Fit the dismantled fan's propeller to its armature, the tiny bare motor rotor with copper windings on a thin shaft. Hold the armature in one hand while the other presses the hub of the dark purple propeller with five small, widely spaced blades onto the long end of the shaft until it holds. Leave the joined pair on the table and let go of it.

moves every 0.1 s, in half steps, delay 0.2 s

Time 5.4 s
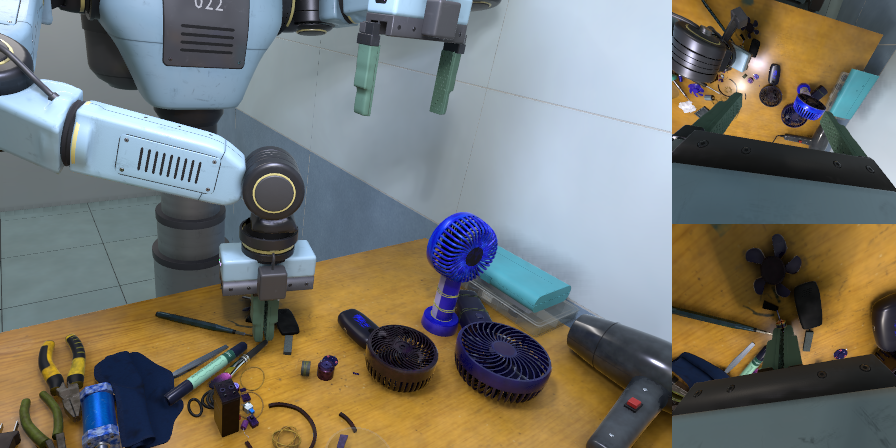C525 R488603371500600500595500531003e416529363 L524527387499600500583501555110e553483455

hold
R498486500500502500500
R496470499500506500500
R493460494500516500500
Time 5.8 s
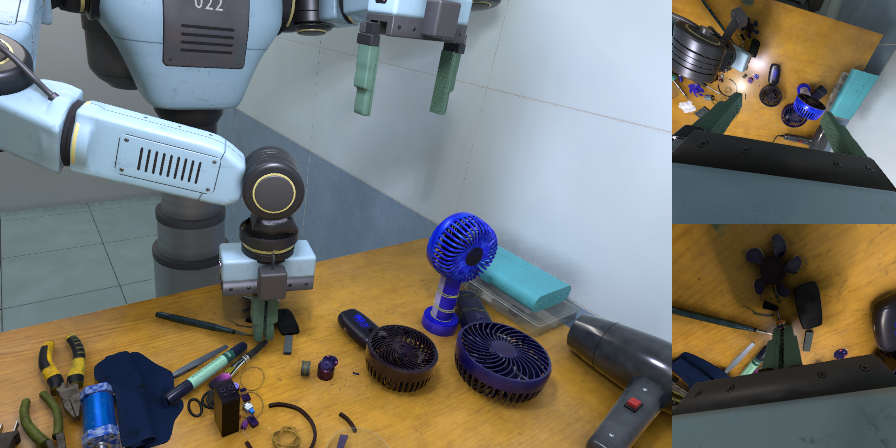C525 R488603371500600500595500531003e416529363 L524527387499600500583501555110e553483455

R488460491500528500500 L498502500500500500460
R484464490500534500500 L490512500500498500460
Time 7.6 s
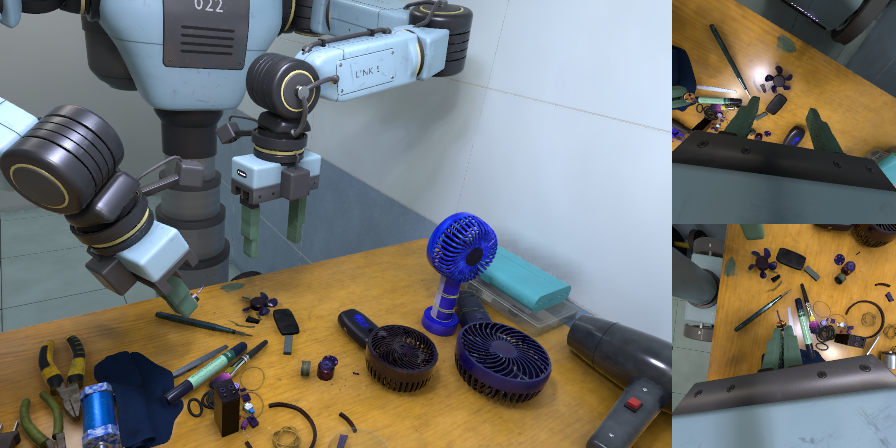C525 R466585358535587534580492440003e375529358 L487581389500600500568500573066e540509438

R484500490513514499500 L492542500500496500500
R491500496 L496520499
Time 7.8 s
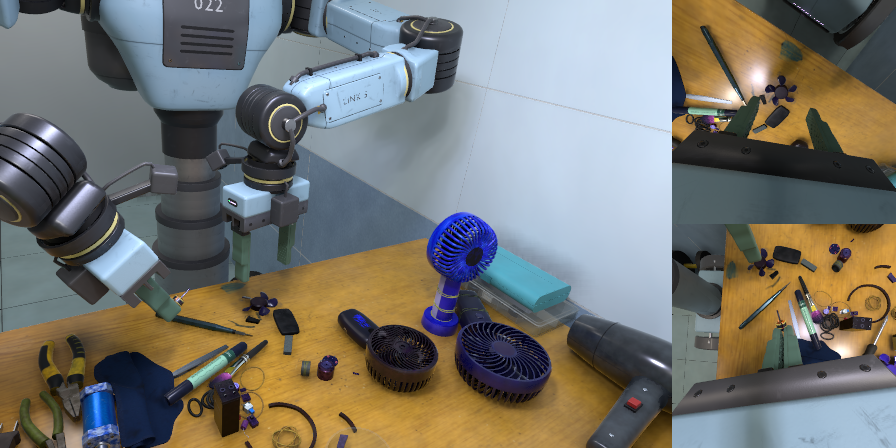C525 R462585356538584538574497433003e371529359 L485590389500600500566500575066e537514437

hold
hold
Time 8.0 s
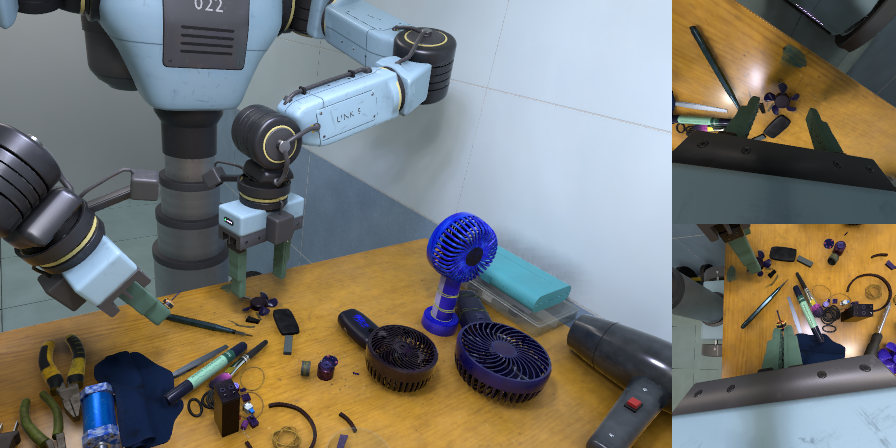C525 R460585355541582540570500428003e369529360 L484595389500600501565499576066e536517437

hold
L501512496498502501497
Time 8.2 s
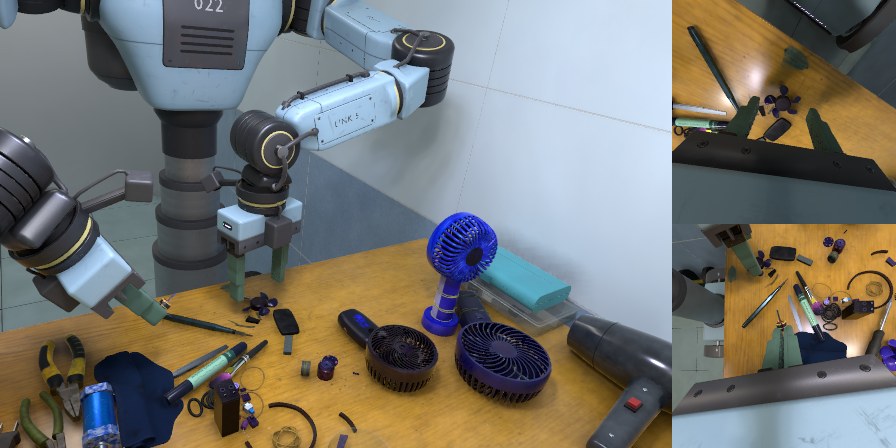C525 R460585354541582540569500428003e368529360 L484596389500600500565500576066e536518437

L501526494498502501497
L501528496498502501500
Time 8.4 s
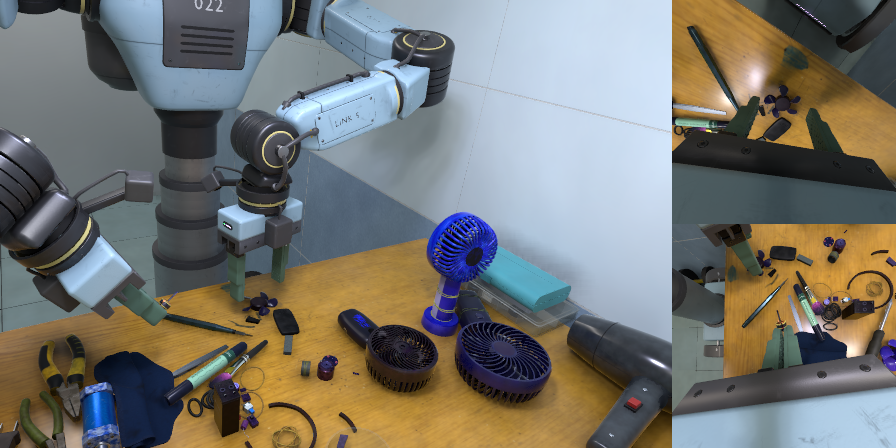C525 R460585354541582540569500428003e368529360 L483596389500600500565500576065e536518437

L499524498
L500520498
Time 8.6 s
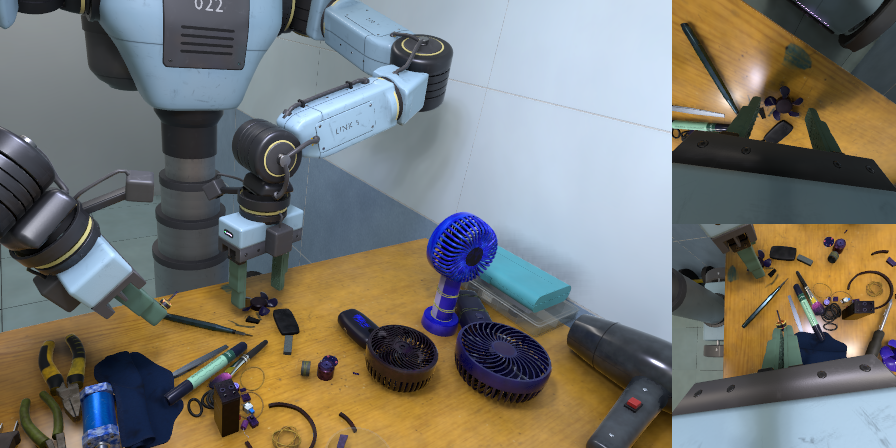C525 R460585354541582540569500428003e368529360 L484599388499600499565501576063e536520437

L500516500
L500510500
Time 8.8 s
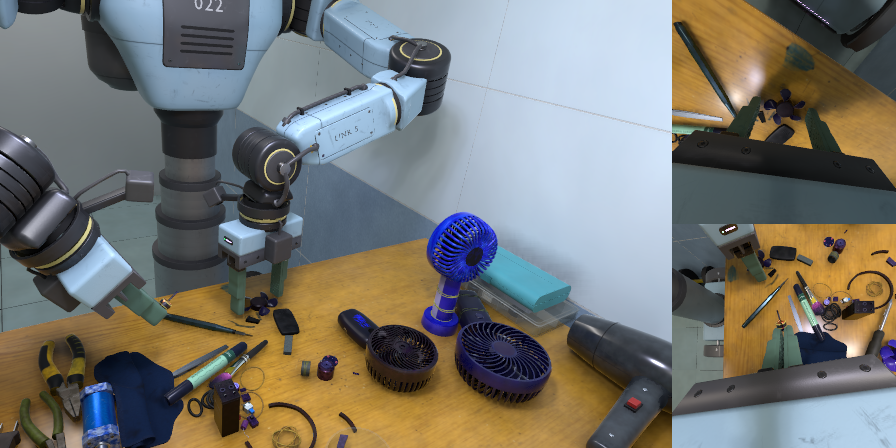C525 R460585354541582540569500428003e369529360 L484602388499600499566502575063e535521437

hold
L500506500500500502460
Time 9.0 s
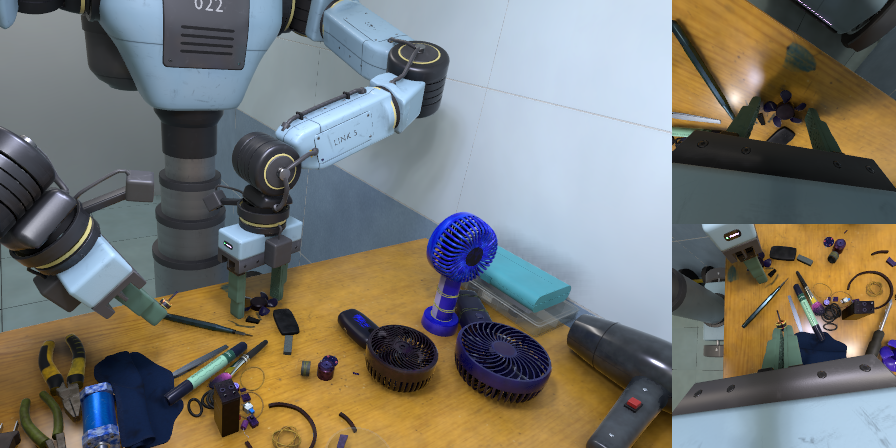C525 R460585354541582540569500428003e369529360 L484603388499600499566501575063e535522437

L500504500500500502460
L500504500498500501460
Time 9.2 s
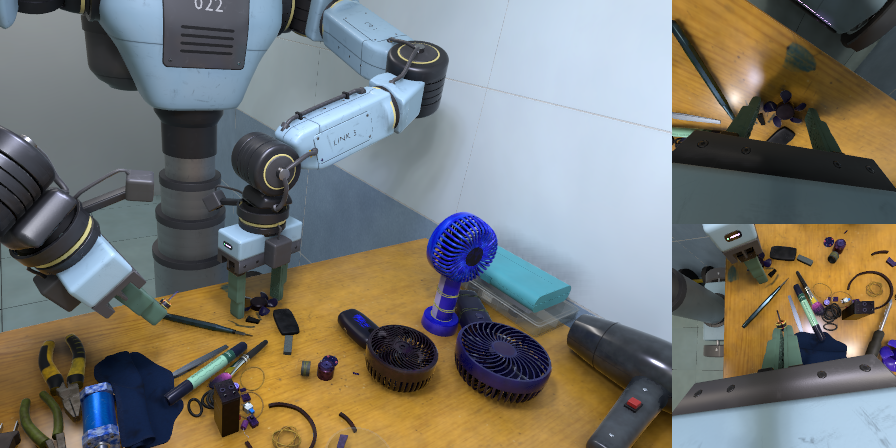C525 R460585354541582540570500428003e369529360 L484603388499600499566501575063e535522437

R500502498 L497504497498500501490e497498497
L499504498500500502490
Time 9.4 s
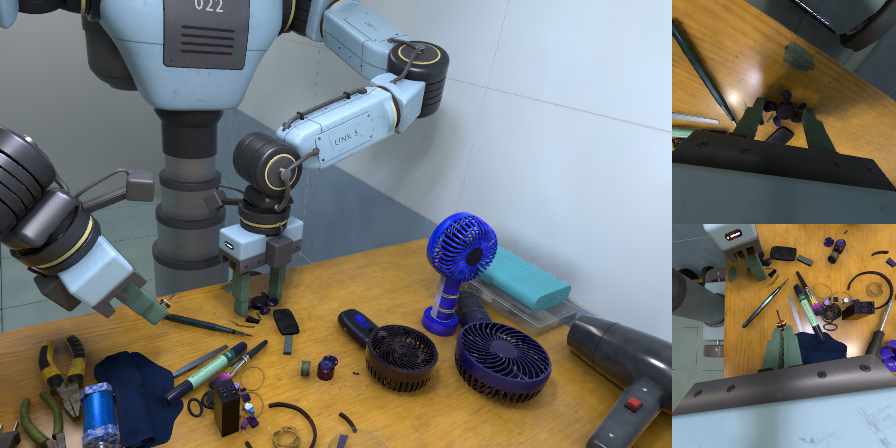C525 R460585355541582540569500428003e369529360 L484603388499600499566501575053e535522437

L499504498500500502490
hold
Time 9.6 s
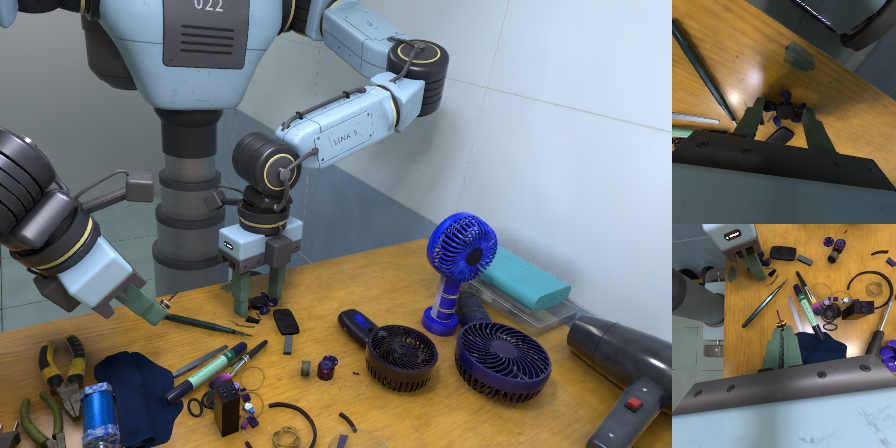C525 R460585354541582540570500428003e369529360 L484603388499600499566501575053e535522437

L499504498498500501500
hold
hold
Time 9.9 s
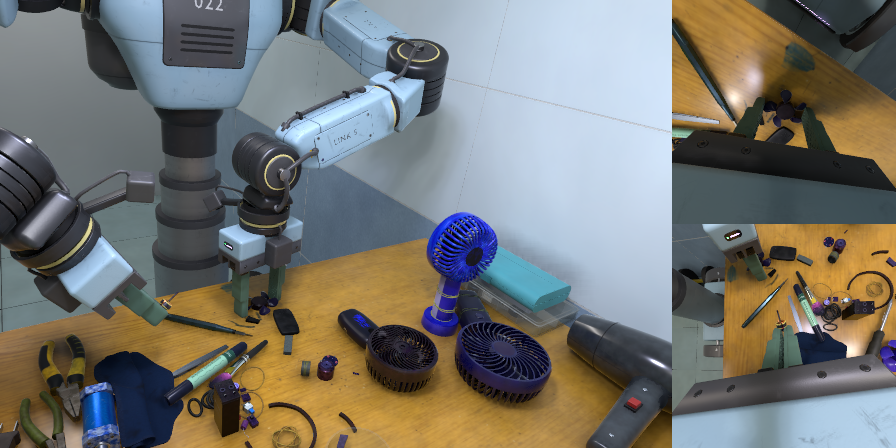C525 R460585354541582540570500428003e369529360 L484603388499600500565501576053e534522437

hold
L499488498499498504500
L499470496499494506500
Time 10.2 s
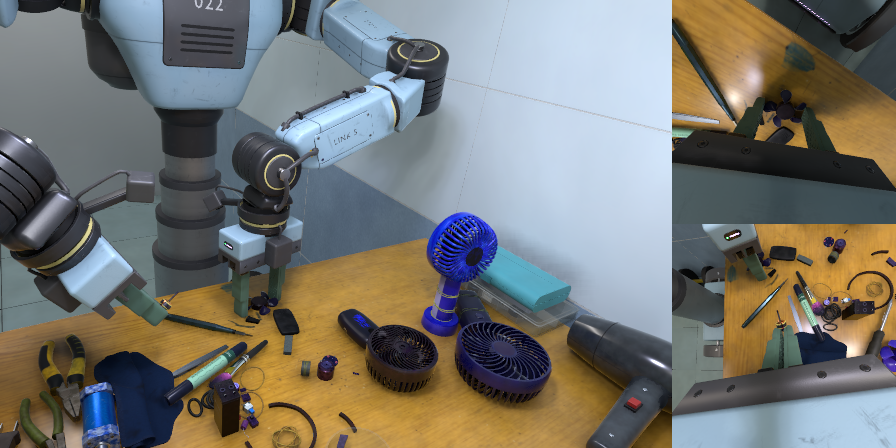C525 R460585354541582540570500428003e369529360 L484603388499600499565501576053e534522437

L501466494497486512500
L502474492496478517500
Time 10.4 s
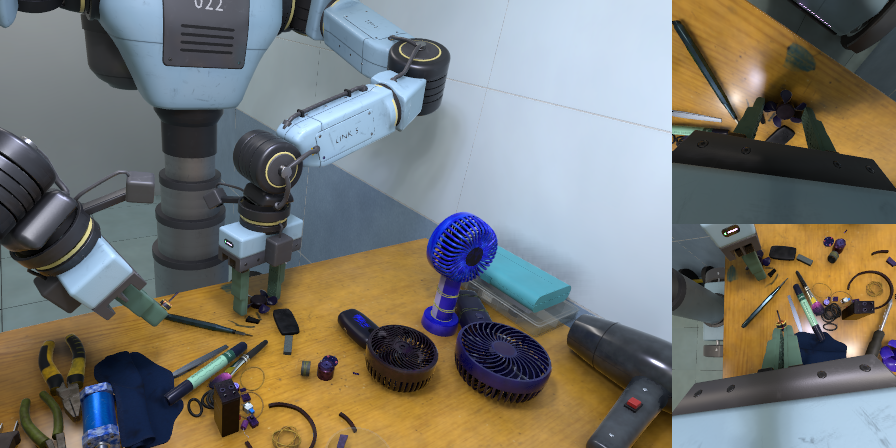C525 R460585354541582540570500428003e369529360 L484602388498600499565502576053e535521437

R503500503 L503478486494474523500
R507500504502500499500 L502478484492472525500
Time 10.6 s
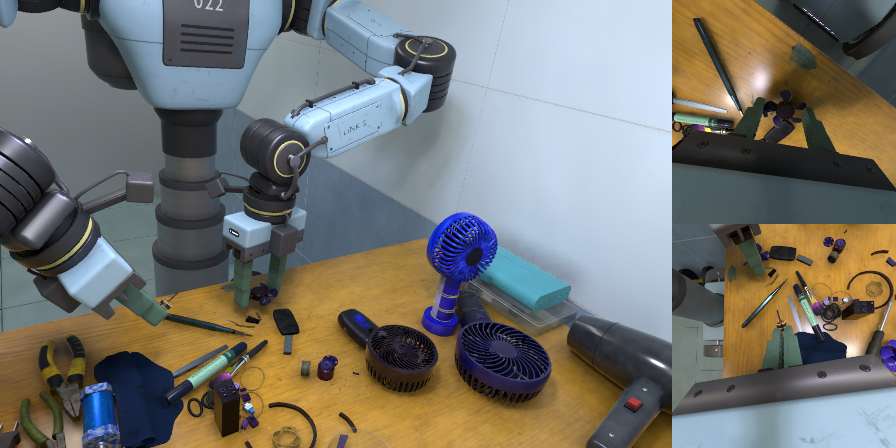C525 R460585354541582540570500428003e369529360 L484598387495600498561505579053e537520439

R513502507503500497500 L502476484492472523500
R516502510503500497500 L502476484494472523500e524502527
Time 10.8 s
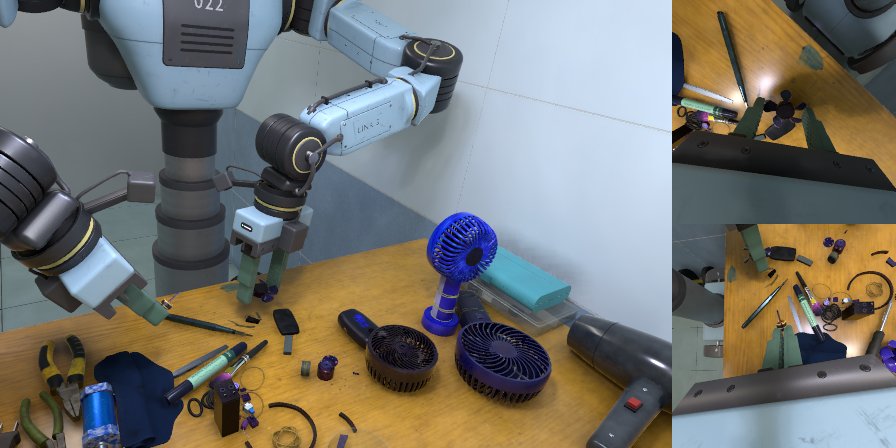C525 R461585355541582540569500428003e369529360 L484595385484599494550514586053e540521442

R520502511503500497500 L502478482494472525500e522504526
R523502514505500495500 L503480480492472525500
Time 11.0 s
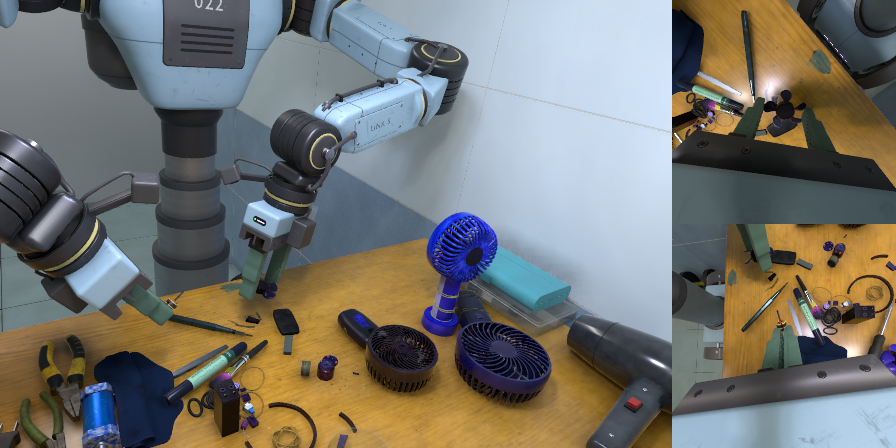C525 R462585356542581541570500428003e370529360 L484592383477597489539520590053e543522445

R529502517506500493500 L505480481492472525500
R531502518506502493500 L505480481494472525500
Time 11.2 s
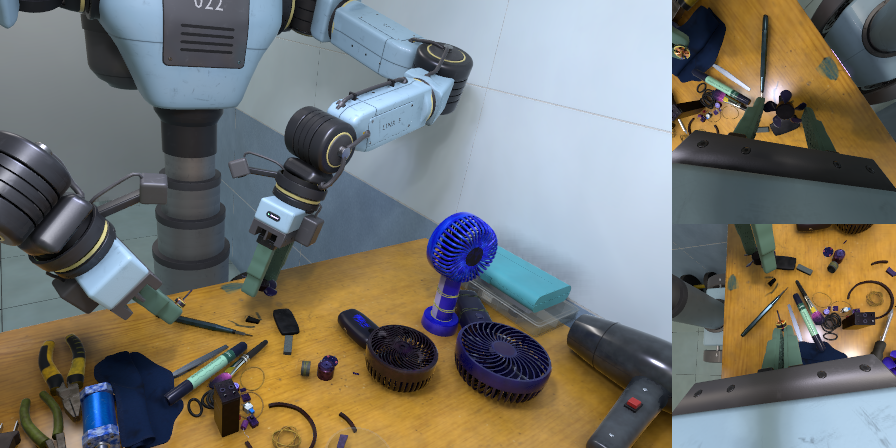C525 R464586357543580542570500428003e371530360 L485590381469594483527525593053e546522448

R533502518506500493500 L505482479494472523500
R531504518506500493500 L505484479492474523500
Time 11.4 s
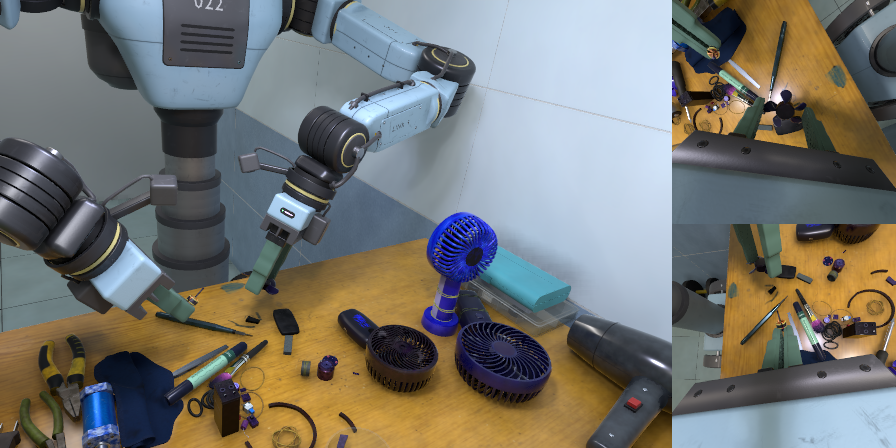C525 R468586359546577544569500428003e373532360 L485588379463590477514530594053e548524451

R529504517506500493500 L508484477492474525500
R525502514505500495500 L510484478492472525500
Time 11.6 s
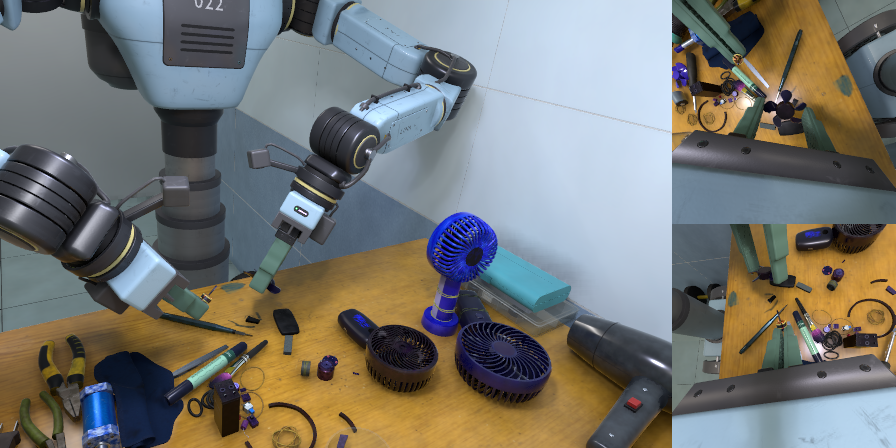C525 R471586361548575546569500428003e375533360 L486586377458586471501533595053e549525454

R522500512503500497500 L508482477494472523500
R517502508503500497500 L507484479495476521500
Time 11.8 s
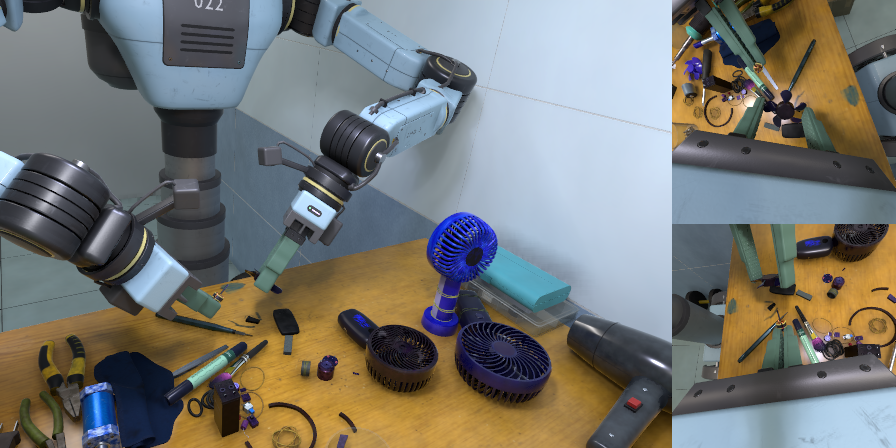C525 R474586363549573547569500428003e377535361 L487584374453580464488535593053e551527457

R513502507503500497500 L506488483494480517500
R509500506 L505492489495486511500
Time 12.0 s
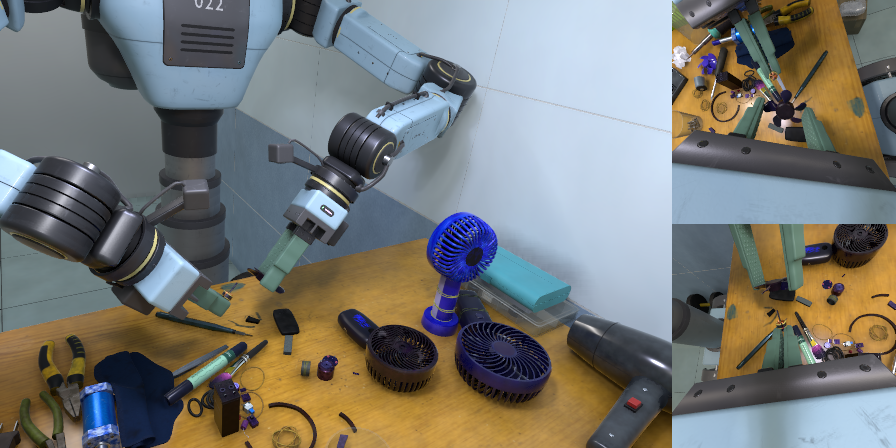C525 R476586364550572548569500428003e378535361 L488583373451577459479535591053e551529459

R505500503 L501496494499494506500
L500500498
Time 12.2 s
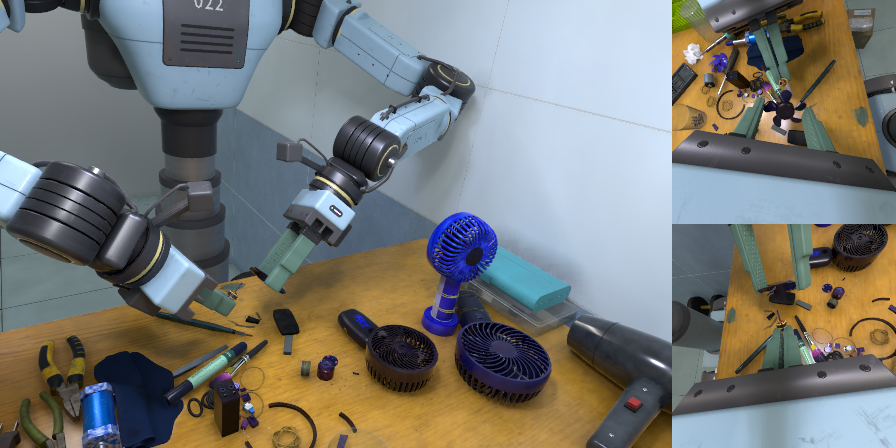C525 R478587364551571549569500428003e379536361 L489581370449572452468536588053e552531461

hold
hold
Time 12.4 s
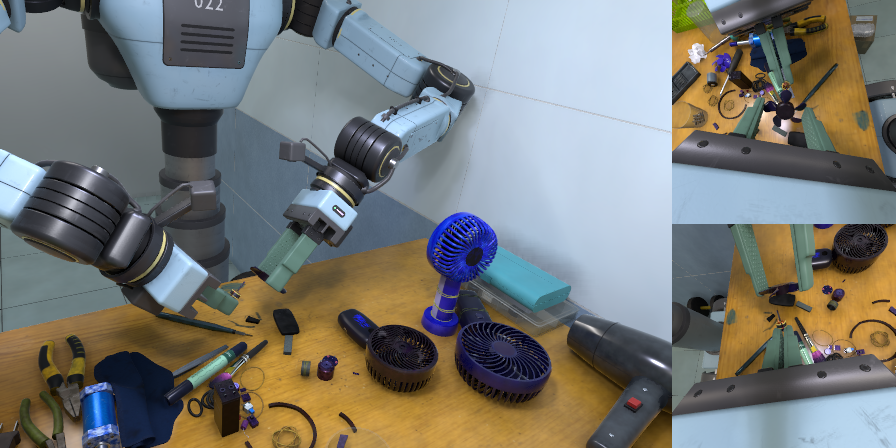C525 R478587365551571549569500428003e380536361 L489581370449571451466535587053e552531462

L490496498e500492492
L483492494
L478490490
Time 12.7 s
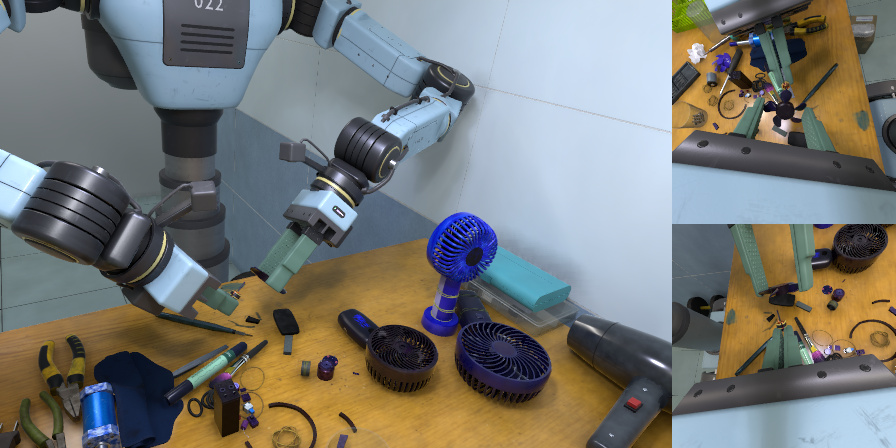C525 R478587365551571549569500428003e380536361 L489581370449571451466535587053e552531462

L478490490
L485494494
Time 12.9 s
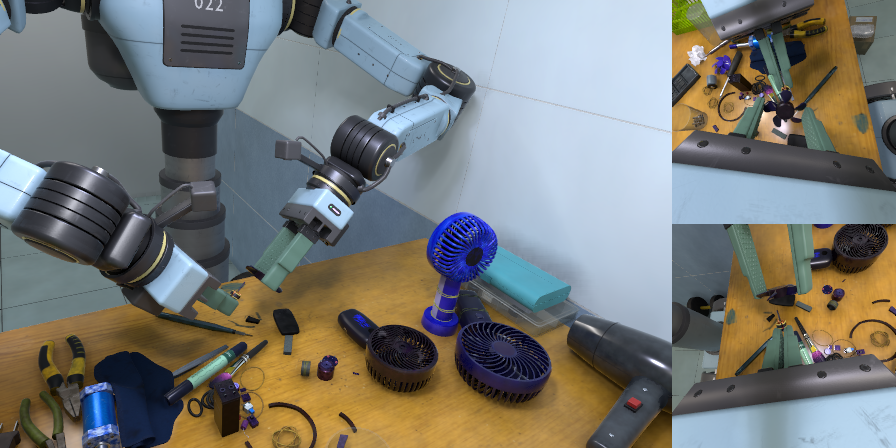C525 R478587365551571549569500428003e380537361 L487580369449571451466535587053e552530461

L491500496
L495504497
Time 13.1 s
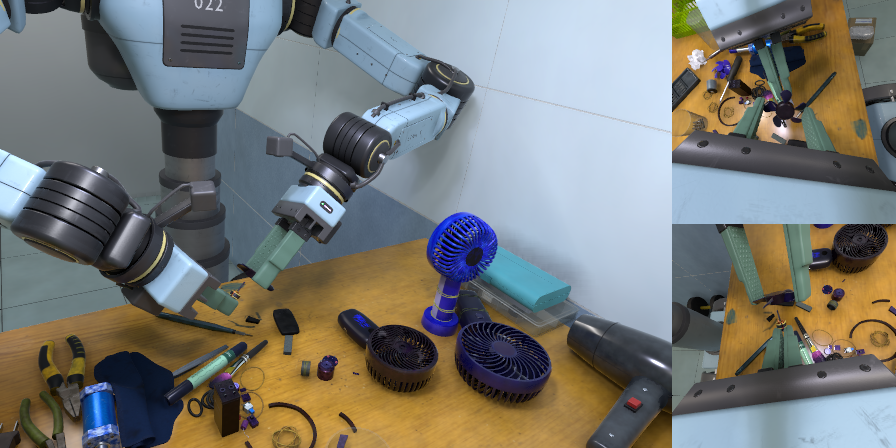C525 R478587365551571549569500428003e380537361 L484579368449571451466535587053e551530459

L497506495
L497506495
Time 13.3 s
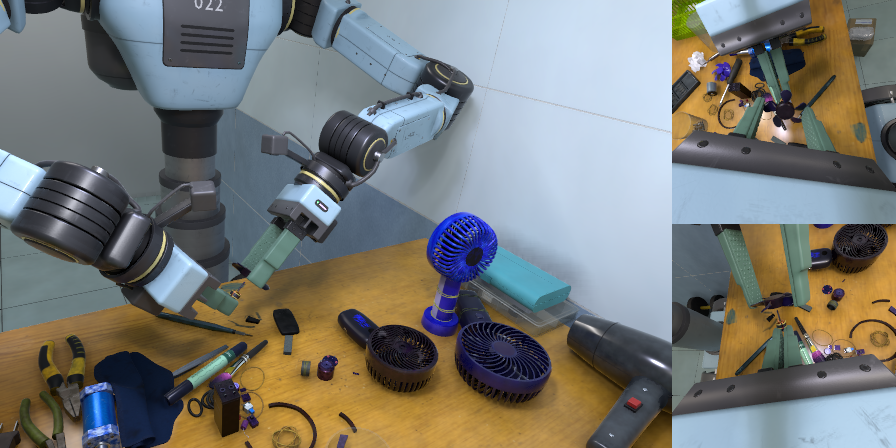C525 R478587365551571549569500428003e380537361 L483579368449571451466535587053e550530458

L495506497
L495506497
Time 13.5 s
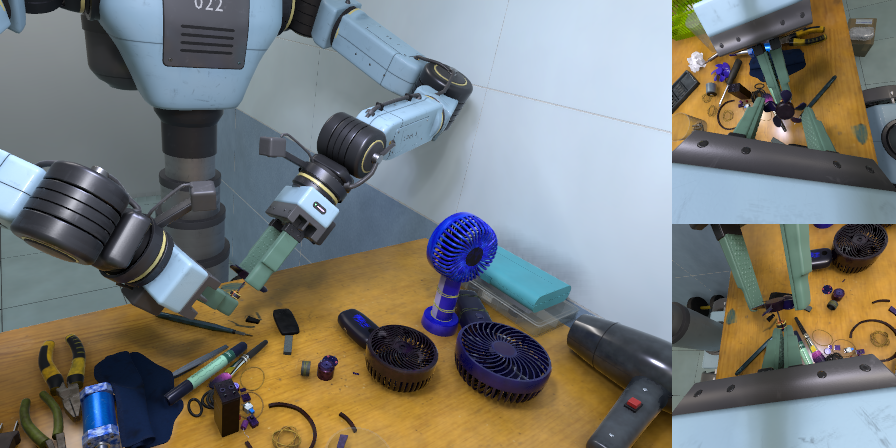C525 R478587365551571549569500428003e380537361 L483579367449571451466535587053e550531458

L497506497
hold
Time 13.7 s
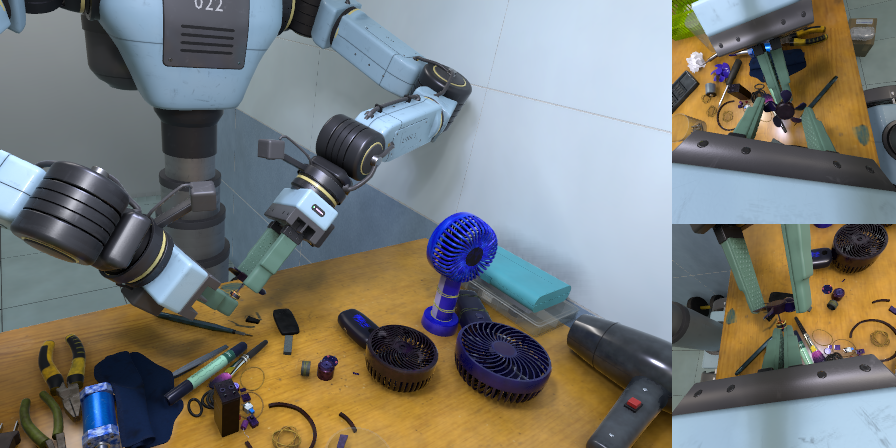C525 R478587365551571549569500428003e380537361 L482580367449571451466535587053e549531457

hold
hold
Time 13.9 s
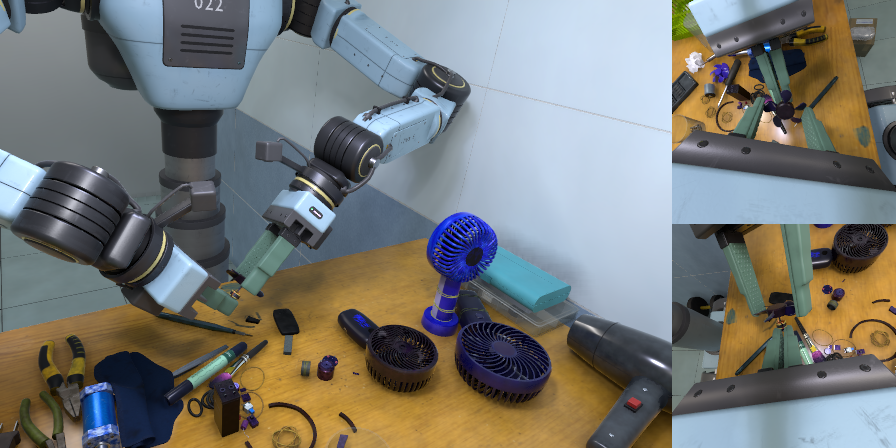C525 R478587365551571549569500428003e380537361 L482581366449571451466535587053e549532457

R500498500502500499500 L498502500
R501496502 L497504497
R505494503503500497500 L495506495
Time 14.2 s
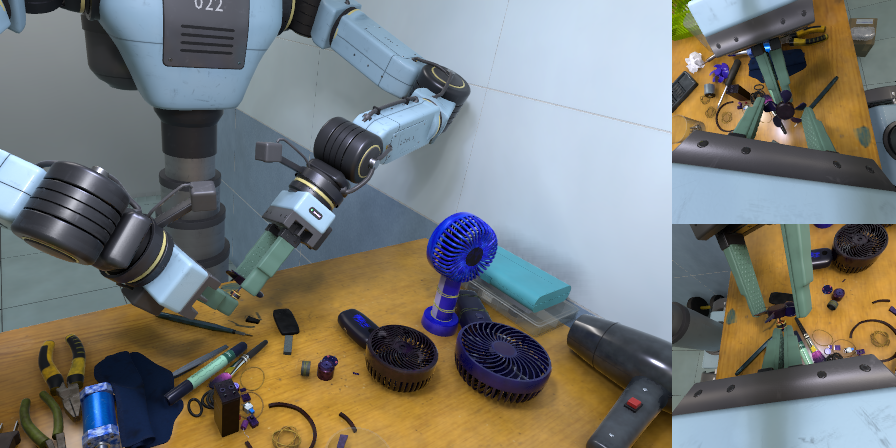C525 R478587365551571549569500428003e380537361 L482581366449571451466535587053e549532457

R509490506 L493508494
R510486511503500495500 L489512493
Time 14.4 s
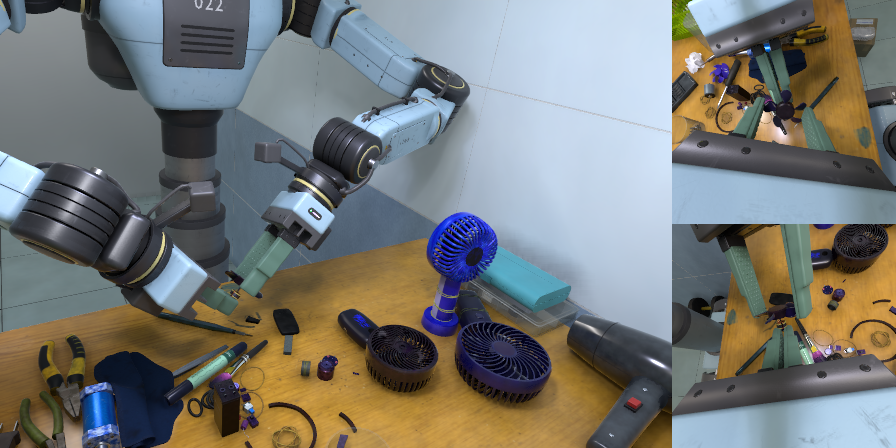C525 R478587365551570549569500428003e380537361 L482581366449571451466535587053e548532456

R513482514506500493500 L488514491
R515480516 L488514491
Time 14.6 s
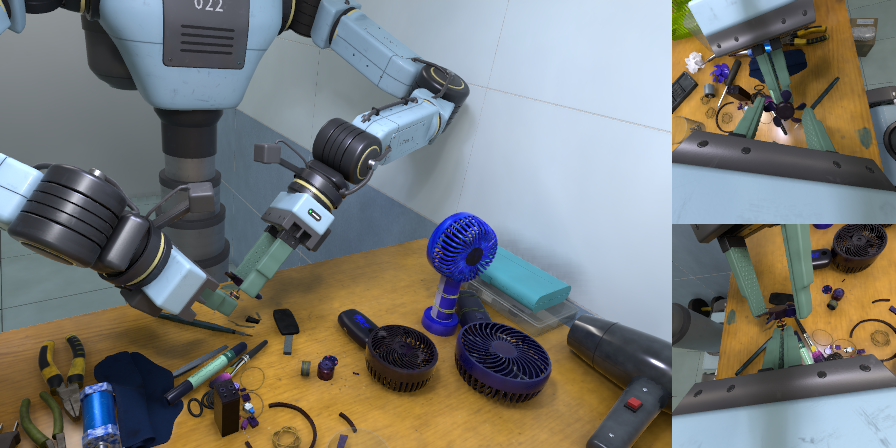C525 R478587365551570549569500428003e380537361 L482581366449571451466535587053e548532456

R519480517 L487514493
R518480519506496491500 L487514493
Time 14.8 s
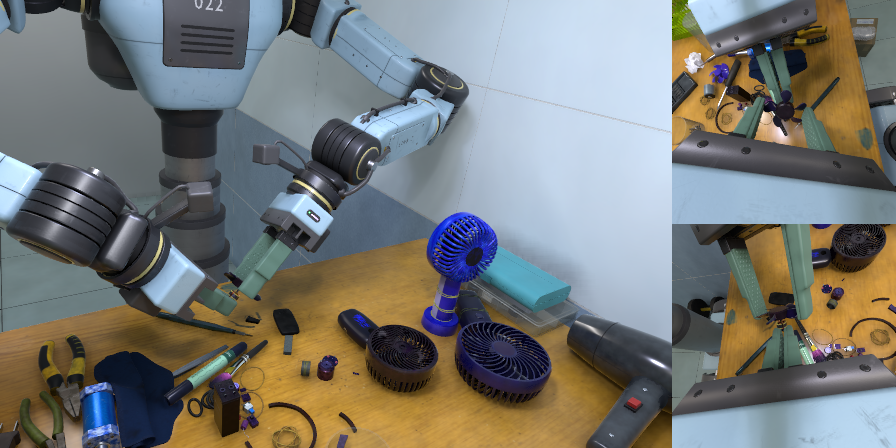C525 R478587364552570549568500427003e379537361 L481581365449571451466535587053e548532456

hold
hold
